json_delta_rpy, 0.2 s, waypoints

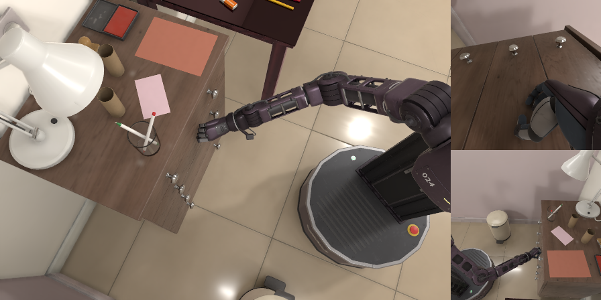R 454 -547 555, 39 -59 -71, 92 18 36, 12, tips 15 22 91, 15 57 92, 5 36 62, -8 33 55, -18 33 50. Camera 618 -151 1657, -17 -26 -95, -83 56 0

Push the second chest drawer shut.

{"arm": {"position": {"x": 1.8, "y": -2.8, "z": -1.0}, "rotation": {"roll": 0.3, "pitch": 0.3, "yaw": 0.0}, "thumb": {"thumb_x": 0.0, "thumb_y": -0.8, "thumb_z": -0.1}, "index": {"index_x": 0.2, "index_y": 0.7, "index_z": 0.2}, "middle": {"middle_x": -0.1, "middle_y": 0.0, "middle_z": -0.1}, "ring": {"ring_x": 0.1, "ring_y": 1.6, "ring_z": 1.8}, "little": {"little_x": 0.1, "little_y": 0.1, "little_z": 0.1}}}
